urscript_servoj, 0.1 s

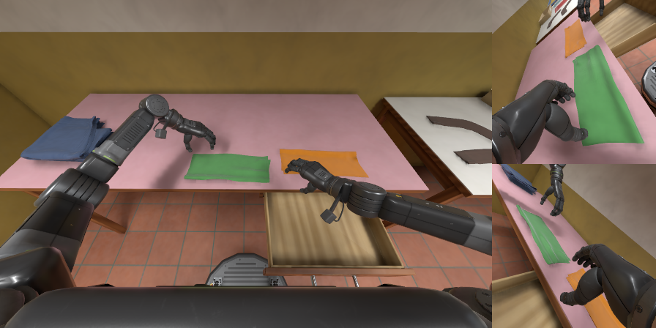R joints 39 74 -73 130 0 -23 64, 389 -180 904, 36 25 -90, 71 55 44, 73, tips 15 3 124, 21 90 125, 4 90 125, -13 91 122, -27 91 108. L joints 57 35 -47 73 86 -78 -53, 539 185 913, 0 0 -100, -22 98 0, 73, tips 15 -3 124, 21 -90 125, 4 -91 125, -13 -91 122, -27 -89 109. Torso joints 328. Base. Head 0 52. Camera 75 -1 1412, 61 0 -80, 0 -100 0
servoj([0.6869, 1.2944, -1.2694, 2.2687, 0.0075, -0.4031, 1.1164]) # right
rq_move(62) # right
set_thumb([0.015, 0.003, 0.124]) # right
set_index([0.021, 0.090, 0.125]) # right
set_middle([0.004, 0.090, 0.125]) # right
set_ring([-0.013, 0.091, 0.122]) # right
set_little([-0.027, 0.091, 0.108]) # right
servoj([0.9890, 0.6107, -0.8149, 1.2787, 1.5041, -1.3614, -0.9297]) # left
rq_move(61) # left
set_thumb([0.015, -0.003, 0.124]) # left
set_index([0.021, -0.090, 0.125]) # left
set_middle([0.004, -0.091, 0.125]) # left
set_ring([-0.013, -0.091, 0.122]) # left
set_little([-0.027, -0.089, 0.109]) # left
set_torso([0.328])
set_base([0.000, 0.000, 0.0000])
set_head([0.0002, 0.9011])

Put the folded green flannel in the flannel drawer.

servoj([1.0365, 1.1867, -1.5160, 2.1928, 0.4846, -0.4162, 0.7429]) # right
rq_move(63) # right
set_little([-0.028, 0.093, 0.108]) # right
servoj([1.0084, 0.5619, -0.8324, 1.2233, 1.5056, -1.3742, -0.9828]) # left
set_middle([0.004, -0.090, 0.125]) # left
set_little([-0.028, -0.092, 0.109]) # left
set_head([0.0017, 0.9001])
